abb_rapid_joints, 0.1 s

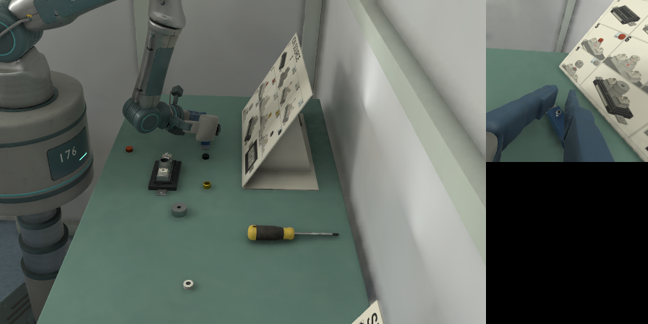R joints -21 60 136 135 78 -17, 392 322 868, 31 86 -40, 95 -31 7, 18. Torso joints 246. Camera 1051 -894 1601, -35 77 -53, 90 43 3
MoveAbsJ [-20.8,60.3,136.5,134.7,78.0,-17.2], vmax, fine, tool0;
g_MoveTo 17.5;
Set_torso [246.0];

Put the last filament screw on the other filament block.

MoveAbsJ [-20.9,60.6,136.3,134.8,78.0,-17.3], vmax, fine, tool0;
